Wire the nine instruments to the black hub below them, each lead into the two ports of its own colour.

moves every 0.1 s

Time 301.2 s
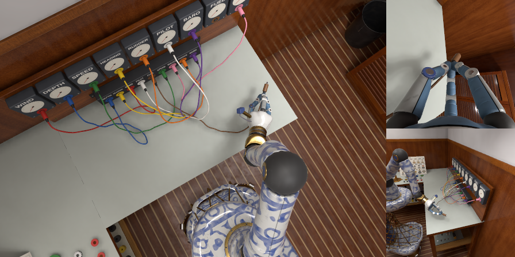C580 R562767328520536591589453499000t500494649i504504649m493505649e548664254

R485480518506482499500t500518490i481487486m519488487
R484479520504481500500
R483478521502481500500t500517490
R482475523501481500500i481487487
R480473525499480500500m518488488
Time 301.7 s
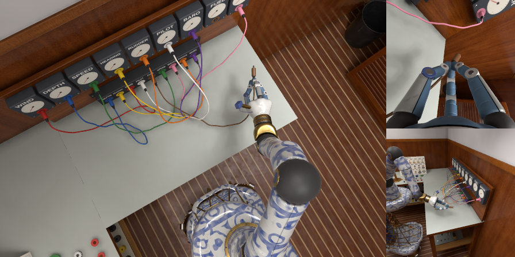C580 R552755339489531594584452525000t500494649i504504649m493505649e553660249

R478471527497480499500
R476469529496482499500
R475468531495483499500i482488487
R474469534495485498500
R474472536495487498500t500517491
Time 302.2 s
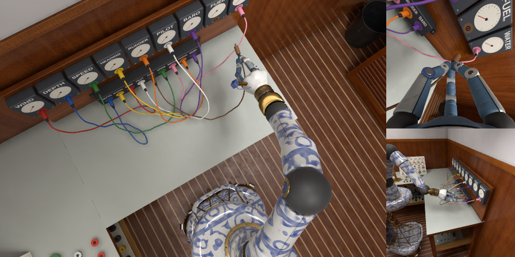C580 R538739355463539584571454553000t500494649i504504649m493505649e556657244

R474478537496489498500
R476484536497490498500
R480490531497492498500
R484495525498494498500
R489498517499496499500
